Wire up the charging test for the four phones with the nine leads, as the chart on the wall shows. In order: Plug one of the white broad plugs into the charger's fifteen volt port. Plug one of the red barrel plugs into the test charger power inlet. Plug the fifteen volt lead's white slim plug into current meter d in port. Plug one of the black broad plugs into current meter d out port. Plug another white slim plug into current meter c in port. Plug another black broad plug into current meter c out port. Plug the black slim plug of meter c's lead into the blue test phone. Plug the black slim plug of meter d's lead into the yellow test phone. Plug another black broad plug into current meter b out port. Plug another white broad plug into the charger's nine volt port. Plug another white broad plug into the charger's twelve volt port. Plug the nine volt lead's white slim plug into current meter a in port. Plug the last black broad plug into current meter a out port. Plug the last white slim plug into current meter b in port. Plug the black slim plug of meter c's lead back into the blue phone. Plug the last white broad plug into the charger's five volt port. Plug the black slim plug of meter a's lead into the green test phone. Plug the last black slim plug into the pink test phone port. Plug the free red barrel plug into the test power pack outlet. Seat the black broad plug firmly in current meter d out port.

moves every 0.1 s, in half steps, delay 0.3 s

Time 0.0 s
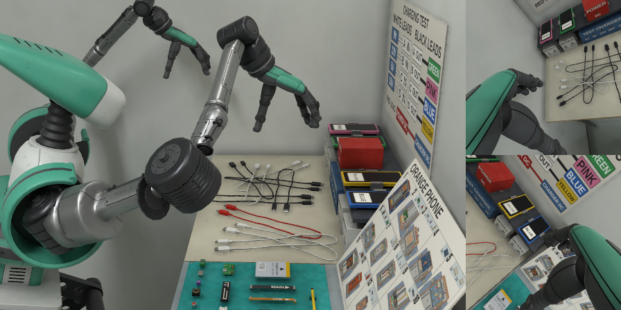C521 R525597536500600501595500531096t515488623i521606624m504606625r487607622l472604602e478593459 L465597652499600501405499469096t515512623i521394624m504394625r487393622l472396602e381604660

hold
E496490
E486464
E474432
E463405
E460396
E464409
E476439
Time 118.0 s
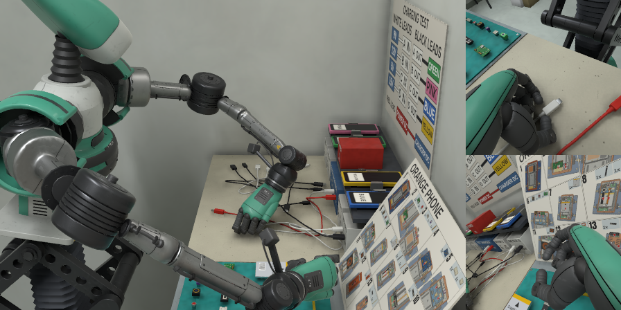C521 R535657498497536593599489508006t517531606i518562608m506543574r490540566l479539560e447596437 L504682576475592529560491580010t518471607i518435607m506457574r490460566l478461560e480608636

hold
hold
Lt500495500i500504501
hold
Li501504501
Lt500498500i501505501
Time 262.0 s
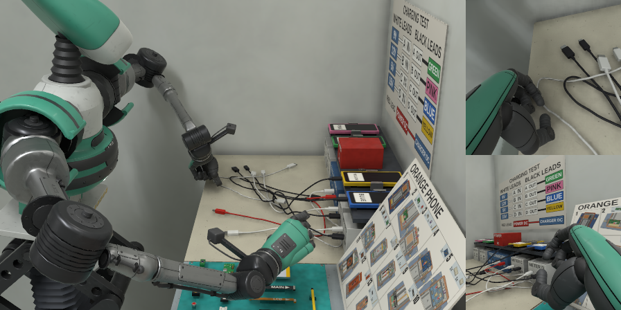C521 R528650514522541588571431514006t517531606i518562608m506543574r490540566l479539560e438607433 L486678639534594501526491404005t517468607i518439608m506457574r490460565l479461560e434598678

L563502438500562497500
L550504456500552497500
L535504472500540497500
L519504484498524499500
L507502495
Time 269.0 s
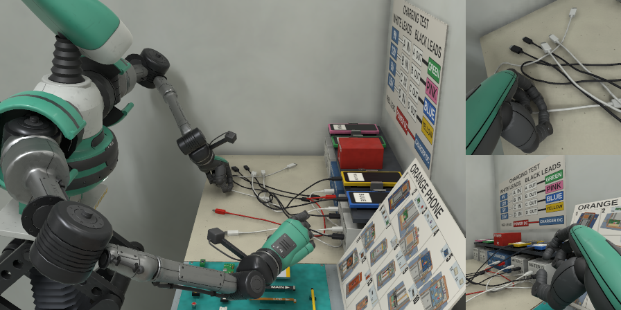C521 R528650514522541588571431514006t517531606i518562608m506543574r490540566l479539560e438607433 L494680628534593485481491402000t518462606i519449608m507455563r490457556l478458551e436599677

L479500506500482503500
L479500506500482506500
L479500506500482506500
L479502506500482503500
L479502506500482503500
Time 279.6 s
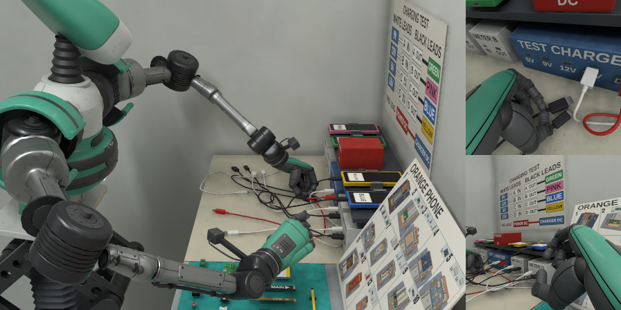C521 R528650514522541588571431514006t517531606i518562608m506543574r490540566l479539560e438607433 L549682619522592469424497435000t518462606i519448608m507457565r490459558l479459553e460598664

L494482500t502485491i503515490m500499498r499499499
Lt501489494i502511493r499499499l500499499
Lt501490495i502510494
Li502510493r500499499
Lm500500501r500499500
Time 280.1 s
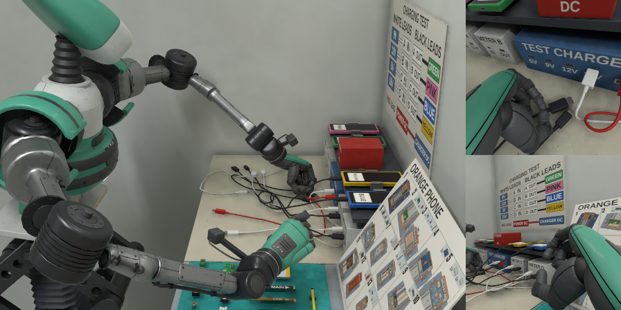C521 R528650514522541588571431514006t517531606i518562608m506543574r490540566l479539560e438607433 L548679620522593469424497435000t518462606i519448608m507455563r490458556l478458551e458597666

R503494515500500497500 L499484502
R512486544498498493500 L497450503500498500500
R519478577496498489500 L497428521500484500500
R526474601496498486500 L497430553499462502500t502488494i503511493
R530476618495498485500 L493448579499442502500t502486492i503513491
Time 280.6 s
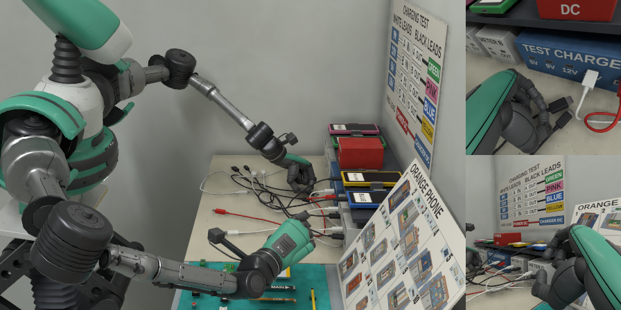C521 R528649515523541588571431514006t517531606i518562608m506543574r490540566l479539560e439608434 L548678620522593469424497435000t517462607i519448608m507455562r490457556l478458551e457597666

R532484622494498482500 L492476593500432500500t502484490i503515489
R532492622496498483500e562536569 L498500598500428500500t503483489i504517488e512496492
R534496624497498482500e560536580 L507520596502428501500t503481487i504518486
R534496624497498482500e555536589 L519534579502440501500t503479485i504520484
R532498619499500483500e548534594 L525546551502460501500i505520484
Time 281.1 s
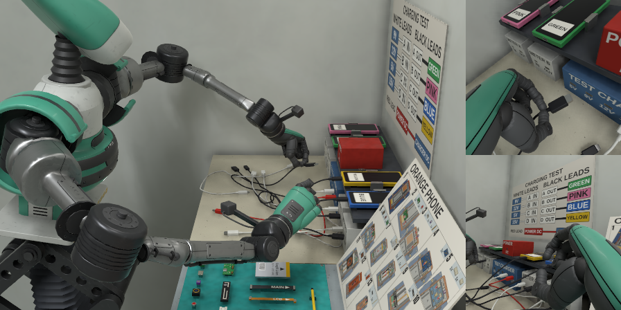C521 R535644542525542587561423519006t517531606i518562608m506543574r490540566l479539560e452614444 L547663635532592479453496412000t517462607i519448608m507455563r490457556l478458551e453594669

R528498608500500484500 L523540525500478500500
R522498585500500487500 L513520509
R514498554499502492500 Lt503480486i504519485
R505498522 Lt503484490i504515489m500500499r500500499
Lt502489493i503511492
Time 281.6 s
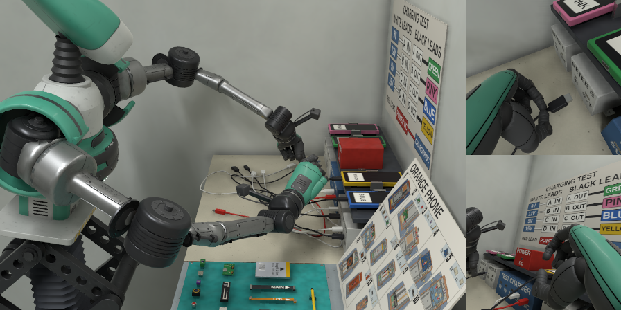C521 R544643573529539587548415522006t517531606i518562608m506543574r490540566l479539560e466622468 L552672653537593495496496400000t517462607i519448609m507455563r490457556l478458551e462595663

Lt501489494i502511493
hold
L503500500502500507500
L511500496502500520500
R500500500 L518500492499502526500
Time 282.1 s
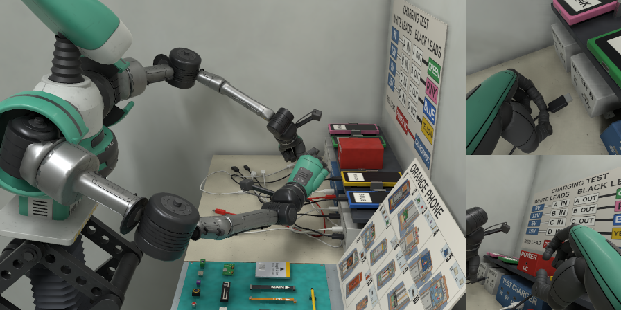C521 R546643580531538587545414522006t517531606i518562608m506543574r490540566l479539560e468624474 L552673653537593495497496400000t517462607i519448609m507455562r490457555l478458550e462596663

L518500492497502521500
L515500495500502513500
L510500498
L507500501
L506498500
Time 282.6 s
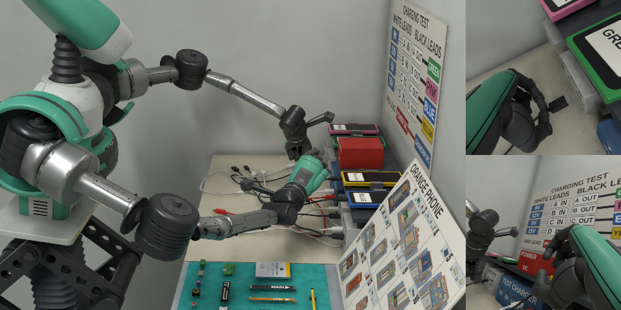C521 R546643580531538587545414521006t517531606i518562608m506543574r490540566l479539560e468624474 L555673652523597495497495400000t517462607i520448609m507455562r490457555l478458550e468596657

L506498500
L506498500
L506498502
L509496502498502499500t502487492i502513491m500500501r500500501
Lt503485490i503514489
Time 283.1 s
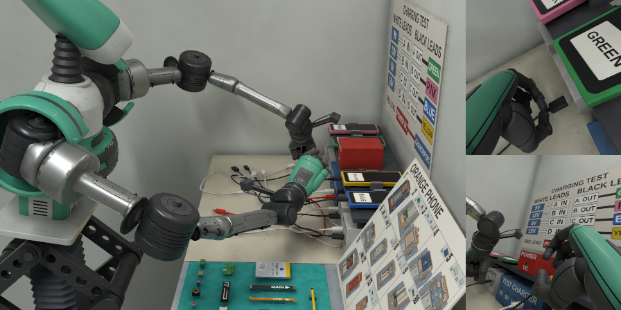C521 R546643580531538587545414522006t517531606i518562608m506543574r490540566l479539560e468624474 L557673651521598495496496400000t517462607i520448609m507455562r490457555l478458550e470596654

L507498501500502500500t504483489i503516488
Lt504481487i504518486
Lt505479485i505519484
Li505520484
L500496500i505520483
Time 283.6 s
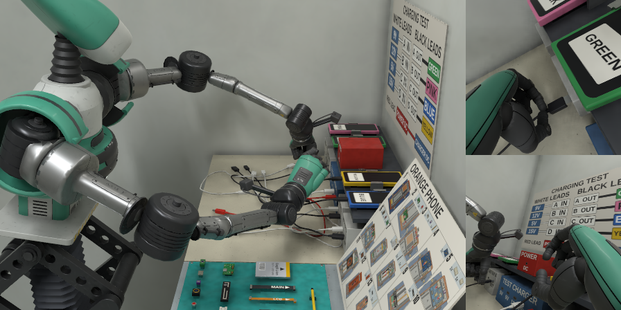C521 R546643581531538587545413522006t517531606i518562608m506543574r490540566l479539560e468624474 L558673652520598494495495400000t515462607i519448609m507455563r490457556l478458550e470596654

L490496499
L485498503
L489500501t504482488i504517487r500500499
Lt503486491i503514490m500499499r500499499
Lt503489494i502511493
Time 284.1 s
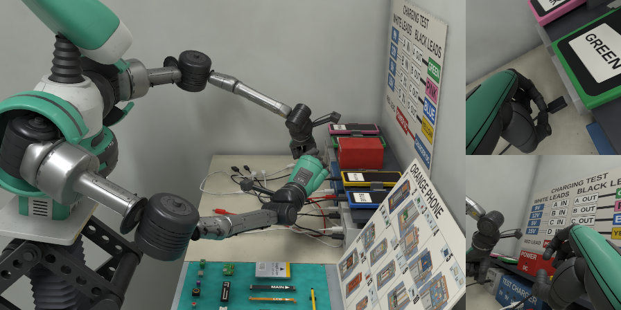C521 R546643580531538587545414521006t517531606i518562608m506543574r490540566l479539560e468624474 L557673652521598494495495400000t516462607i519448609m507455563r490457556l478458550e470596655

hold
L499500502m500501500
L500500503500500506500
L503500503499500507500
L506500500
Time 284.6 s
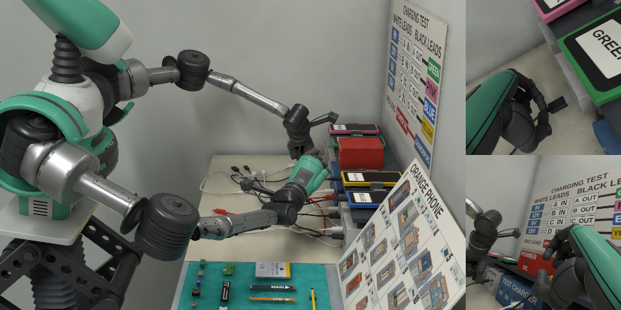C521 R546643580531538587545414522006t517531606i518562608m506543574r490540566l479539560e468624474 L556673652521598494495495400000t516462607i520448609m507454562r490456555l478458550e469596656

L507500498
L507498498502500501500
L506498500
L506498500
L507498501
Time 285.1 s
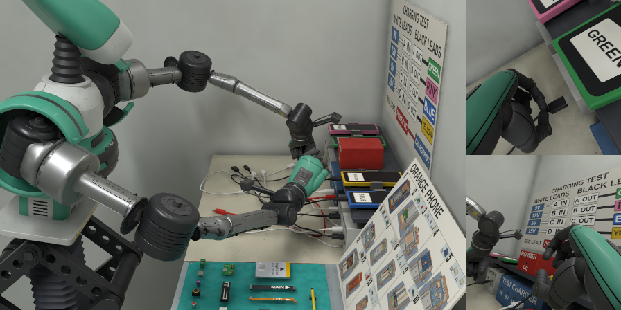C521 R546643580531538587545414522006t517531606i518562608m506543574r490540566l479539560e468624474 L557673652517598494495495400000t516462607i520448609m507455562r490456555l478458550e470596654

L508496499
Lt503487492i502513491m500500501r500501501
L506496500t503485490i502515489
Lt504483489i503516488
Lt505481487i504518486
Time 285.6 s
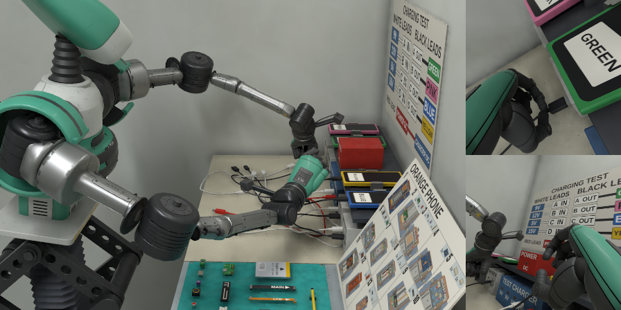C521 R546643581531538587545414522006t517531606i518562608m506543574r490540566l479539560e468624474 L558673652516598495495495400000t516462607i520448609m507455562r490456555l478458550e472597653

Lt505479485i504519484
L504496501498502499500t505478484i505520483
L504494501
L506492502
L510494501
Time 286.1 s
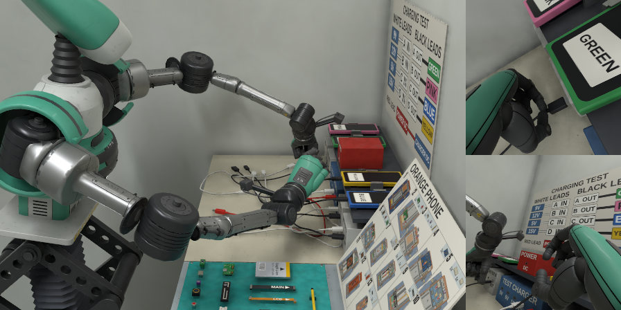C521 R546643580531538587545414522006t517531606i518562608m506543574r490540566l479539560e468624474 L558673652517598495495495400000t515462607i519448609m507455563r490457556l478458550e472597652

L514496499
L517496499
L517496499
L520498498
L521498497500502500500
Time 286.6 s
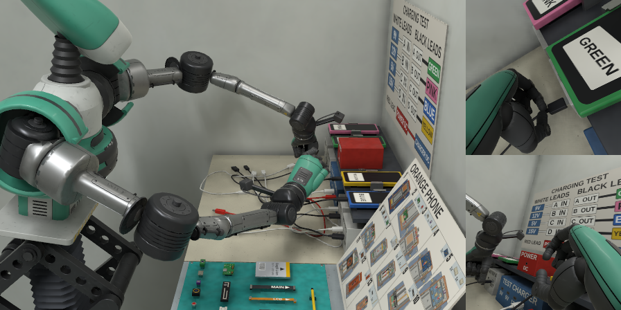C521 R546643580531538587545413522006t517531606i518562608m506543574r490540566l479539560e468624474 L558673652517598494494495400000t514462607i519448609m507455563r490457556l478458550e472597652

hold
L507498495
L497498497500500497500
L491498498
hold
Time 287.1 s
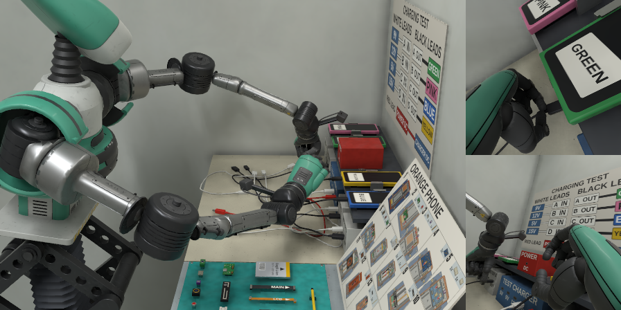C521 R546643581531538587545414522006t517531606i518562608m506543574r490540566l479539560e468624474 L560672653516599494494495400000t513461606i519448609m507455563r490457556l478458550e473597651

L494498500t506481487i504519485
Lt506479485i505520483
hold
L498498499t506479485
hold
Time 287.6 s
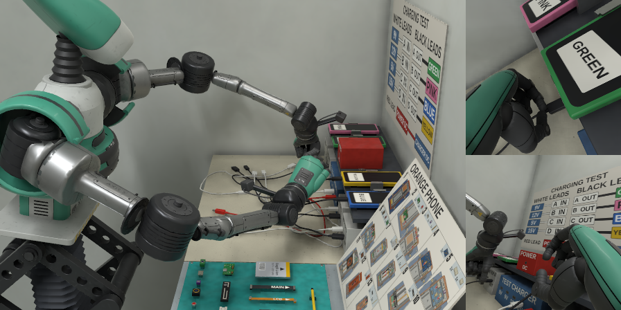C521 R546643580531538587545414521006t517531606i518562608m506543574r490540566l479539560e468624474 L560672652517598494494495400000t514461607i519448609m507455563r490457556l478458550e472597652

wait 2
Lt506480486i505519484l500501501
Lt505487492i503511490m500501503r500501502
Lt503499498i500498497m499501507r500501504l501501504
Lt503507501i499490499m499500507r500502508l501502507
Lt503508500i499489499m500500505l501502507
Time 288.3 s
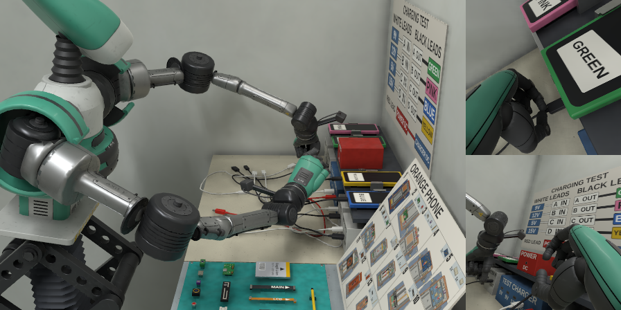C521 R546643580531538587545414522006t517531606i518562608m506543574r490540566l479539560e468624474 L560672652517598494494495400000t514461607i519448609m507455563r490457556l478458551e472597652

Lt501508501m500500502
Lt500503500i499497500m500500502r500500502l500501502
Lm500500504r500500502
Lm500500502
Li500501500m500500502
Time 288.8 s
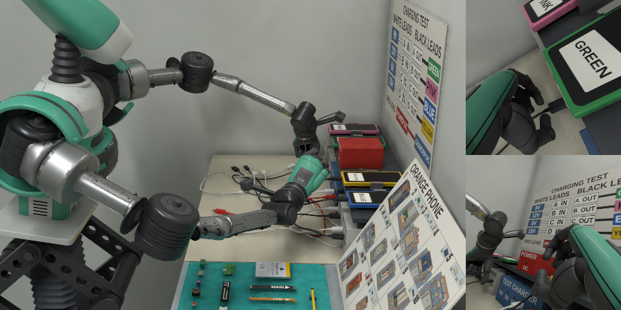C521 R546643580531538587545414522006t517531606i518562608m506543574r490540566l479539560e468624474 L560672652517598494494495400007t518469606i518437607m506456571r490460564l479461559e472597652

L493492502m500500501
L473472504
L453456497500502500500
L439460466497510495500
L437476433496516489500
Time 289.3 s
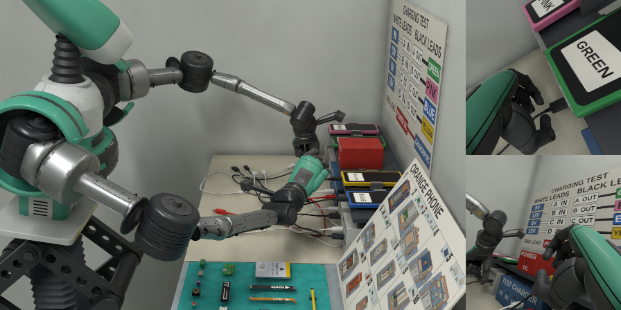C521 R546643580531538587545414522006t517531606i518562608m506543574r490540566l479539560e468624474 L559671652517598494494495400007t518469607i518437608m506456574r490460566l478461559e471596653

L449488406496522486500
L465498391493526484500
L471512389492526485500
L475526400490522487500
L481532426493516489500e511508491
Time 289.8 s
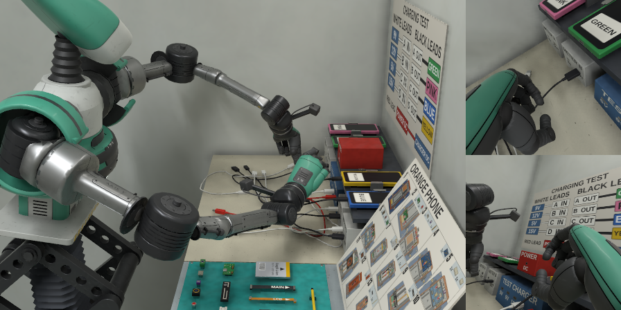C521 R546643581531538587545413522006t517531606i518562608m506543574r490540566l479539560e468624474 L545663637525596489480494402007t518469607i518437608m506456574r490460566l478461559e461592664

L488532456495510493500e511506491
L494520479497506497500
hold
hold
hold
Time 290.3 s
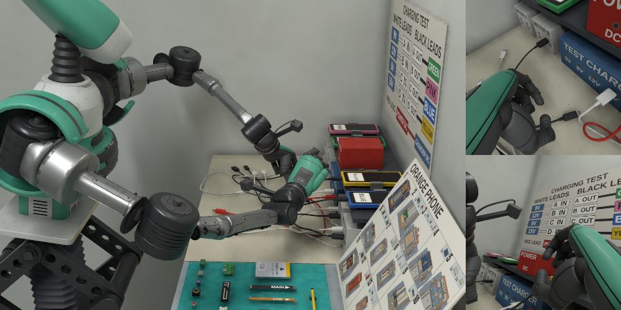C521 R546643580531538587545414522006t517531606i518562608m506543574r490540566l479539560e468624474 L540670617532592479465491407007t518469607i518437608m506456574r490460566l478461559e462594662

hold
hold
L502498501
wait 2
L515520492501506498500
L529540485501510498500
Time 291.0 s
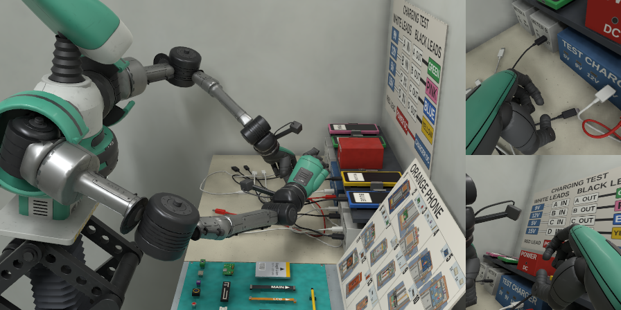C521 R546643580531538587545414522006t517531606i518562608m506543574r490540566l479539560e468624474 L540670617532592479464491407007t518469607i518437608m506456574r490460566l478461559e462595662

L522544487500508500500
L508536494
L500526500
L497520500
L500512500
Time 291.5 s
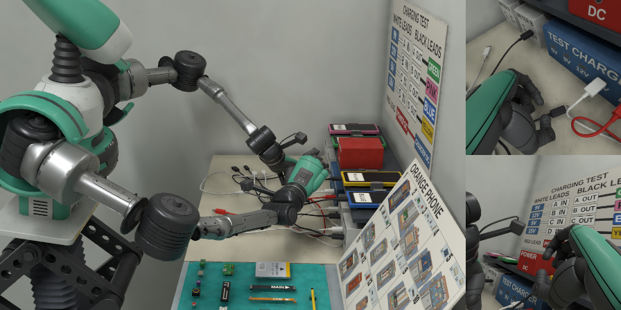C521 R546643580531538587545414522006t517531606i518562608m506543574r490540566l479539560e468624474 L544678614531592478460491409007t518469607i518437608m506456574r490460566l478461559e466597659

L500510500
hold
L498504499
hold
hold
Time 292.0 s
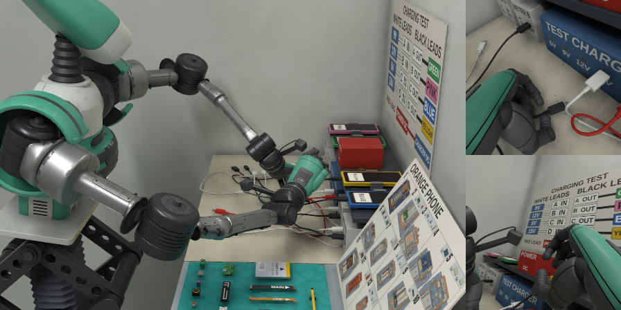C521 R546643580531538587545414522006t517531606i518562608m506543574r490540566l479539560e468624474 L544682615531592478460492409006t518469607i518438607m506456574r490460566l478461559e467599658

Lt500495500i500504501
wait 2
Li500504501
Lt500499500i500504501
Lt500499500i500504501
Lt500498500i501504501
Lt500497500i501504500
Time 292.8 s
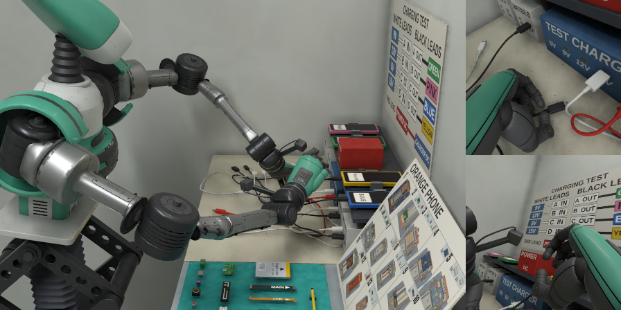C521 R546643580531538587545414522006t517531606i518562608m506543574r490540566l479539560e468624474 L544682615531592478460492409000t518464607i518442607m506456574r490460566l478461559e467599658

Lt500496500
Lt500496497i500504498m500500499r500500499
Lt500495497i500505497m500500498r500500498l501499499
Lt501494497i501506497m500500497r500500497l501499498
Lt501493497i501506497m500500497
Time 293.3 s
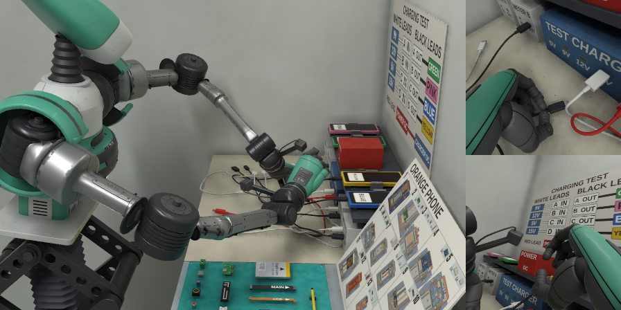C521 R546643580531538587545414522006t517531606i518562608m506543574r490540566l479539560e468624474 L544682614531592477460492409000t518462607i519447608m506456574r490460566l478461559e467599658

hold
Lt501492496i501507496m500500498r500499498l500500498
hold
Lt501491495i502508495m500500498r500499498
L498500509500494500500
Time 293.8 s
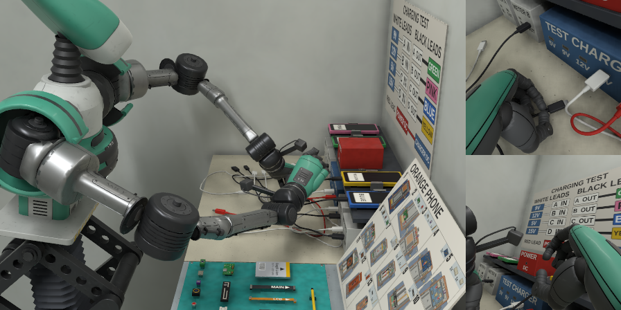C521 R546643580531538587545414522006t517531606i518562608m506543574r490540566l479539560e468624474 L544682614531592477460491409000t518462607i519447608m507456571r490460563l479460557e467599658

L499494526500482500500t501490494i502509494l500499499
L502490538500474500500t501489493i499510493m500500499r500500499
L503492539500468500500t502488493i500511493m500500498r499500498l500499498
L504496538500466500500t502490494i502510494m500500497r499500497l500499498
L504498538502466501500m500500497
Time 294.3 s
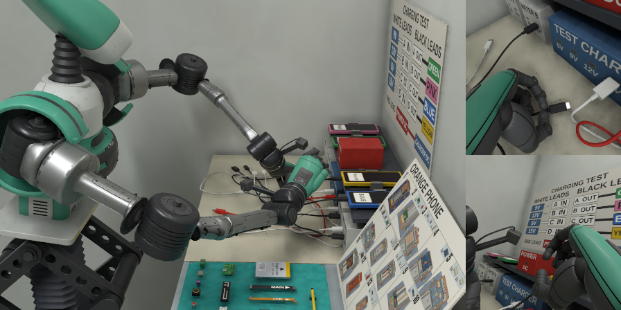C521 R546643580531538587545414522006t517531606i518562608m506543574r490540566l479539560e468624474 L544681618533592480467492406000t517462607i520447608m507456568r490458561l479460555e466599658

L504498538502466501500m500500497r500499497l500499498
L504500535500466500500m500499498
L504500535500466500500
L504500535500464500500e513500485
L503504537500468500500
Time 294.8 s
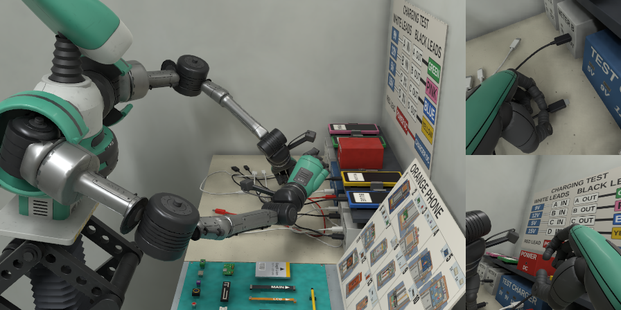C521 R546643580531538587545414522006t517531606i518562608m506543574r490540566l479539560e468624474 L546680629537592491498492400000t517462606i520447608m507456564r490458557l478458552e468600657

L504508538500474500500
L502508531500482500500
L501504514
L499502504
Lt502487493i502512492m500500499r500499499l500500499
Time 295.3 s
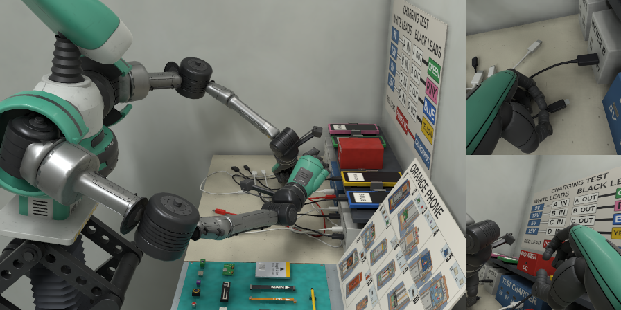C521 R546643580531538587545414522006t517531606i518562608m506543574r490540566l479539560e468624474 L547682639538593502526491404000t517462607i520447608m507455564r490458557l478458552e470601654

Lt502485491i502514490
Lt502484490i502515489
Lt502489493i502510492m500500502r500501502l501501501
Lt501499498i500498497m500500506r500503504l501501502
Lt501507500i499489499m500503508r500501506l501502507
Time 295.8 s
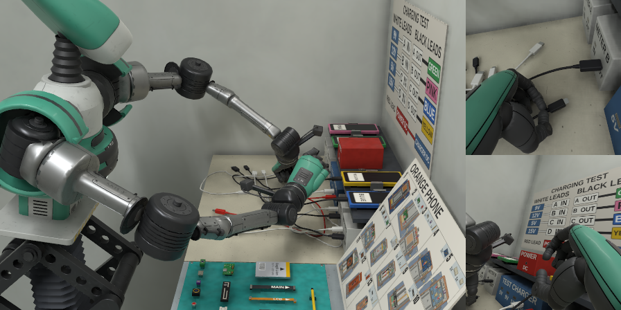C521 R546643580531538587545414521006t517531606i518562608m506543574r490540566l479539560e468624474 L547682640538592503527491404000t517462607i519447608m507455563r490457556l478458551e470601654

Lt500510501i498488500m500501508r500501508l500502505
Lt500511502i498489501m499500506l500501503
Lt500505501i498492502r500501503l500500502
Lt500501500i498494502r500500502
Lm500500501
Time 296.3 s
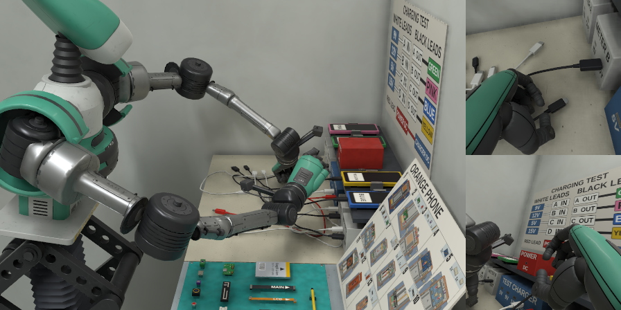C521 R546643580531538587545414522006t517531606i518562608m506543574r490540566l479539560e468624474 L547682640538592503527491404006t518469607i519439606m507457572r490459564l478461557e470601654

Lt500499499l501500501
L500500500l501500501
L496488502
L493472502i499498502
L492462501
L492466501i500502499
L494480500i501503499
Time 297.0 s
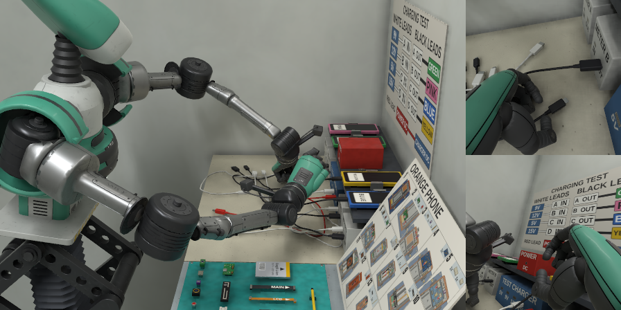C521 R546643580531538587545414521006t517531606i518562608m506543574r490540566l479539560e468624474 L547681640538593503527492404011t518471606i517432608m506456574r490459567l479461559e470601654

Li501503499
hold
hold
R482500469494504513500 L485476505500486500500t500499500i500503499
R462500436487508528500 L468452510500468500500i500502499r500500499
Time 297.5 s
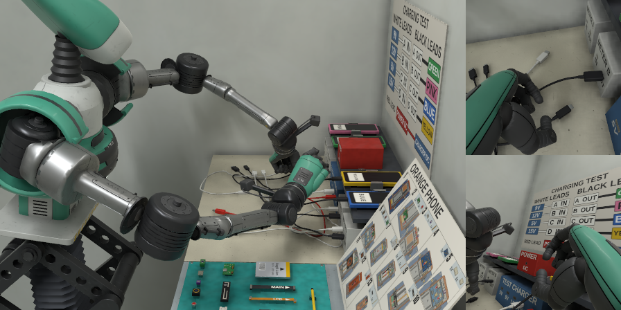C521 R546643580531538587545414522006t517531606i518562608m506543574r490540566l479539560e468624474 L545675640538592502527491404010t518471606i518434608m506456574r490459567l479460559e468598657

R446498409485510540500 L451450511500450500500t500495498i501506497m500500498r500500498l500500499
R437498399481510547500 L440466515500438500500t499500500i500501500m501500500r500501500l500500501
R435500392480512551500e397546417 L436484519500434500500t500496499i500504499m500500499r500500499l500500499
R435502389480514551500e409510422 L438496520500434500500t500501501i500499501m500500501r500500501l500500501
R439504390483514551500e429464420 L438500520502432501500t500498500i500502500r500500499
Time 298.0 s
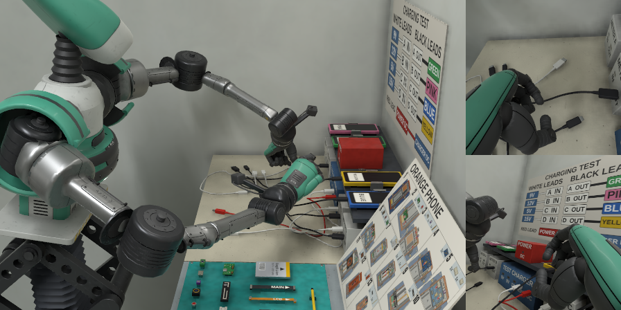C521 R540644569528550582561425525006t517531606i518562608m506543574r490540566l479539560e460625460 L539668642537592510547491412007t518469606i518437607m506456574r490459566l479460559e467597658

R439502390484512552500e437440425 L438504520500432503500t500501501i500498501r500500501e493496508
R439504390484512552500e440438435 L441524520499434502500e492496506
R443504394486512551500 L445540519500438500500e491508508
R453504413489510543500 L457550516500452500500e492518506
R467500437494508532500 L472546511500470500500
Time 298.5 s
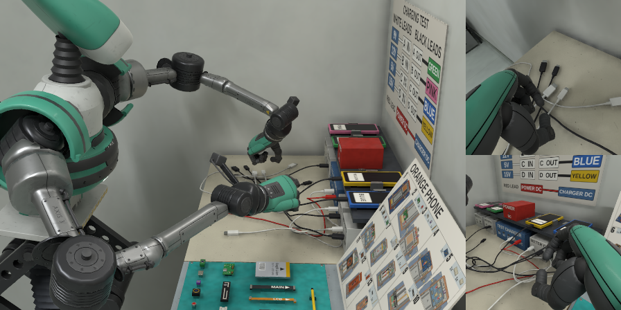C521 R522645539508571570591466525006t517531606i518562608m506543574r490540566l479539560e437624438 L522666648524592530589491454004t518467606i518439607m506457574r490460566l479461559e465597660

R485502466497504519500 L486528507499486502500
R498500487 L496508502
L500500500500500500500
hold
hold
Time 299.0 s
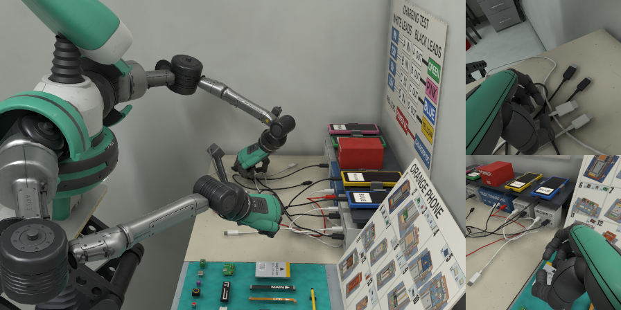C521 R509646519489576564598499518006t517531606i518562608m506543574r490540566l479539560e425612429 L512677652512592537599491490006t518468606i518438607m506456574r490460566l479460560e463600661

hold
hold
R501500498
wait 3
L501500517499494502500t500502500i499498500
L504502532500488503500
L505510528500490503500
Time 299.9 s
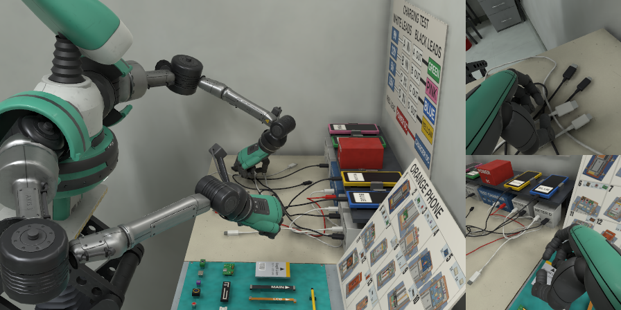C521 R510646518489576564598500518006t517531606i518562608m506543574r490540566l479539560e426612429 L512677652512592537599491490006t518468606i518438607m506456574r490460566l479460560e463600661

L502518513
L499518502
L498512496
L499506489
L499502483
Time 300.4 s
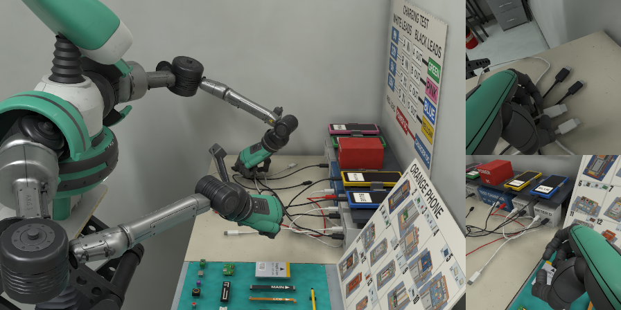C521 R510646518489576564598500518006t517531606i518562608m506543574r490540566l479539560e426612429 L513679657508593537600493496008t518470606i518436608m506456574r490460566l479460560e464602661

hold
L500502497
Li500501500
hold
hold
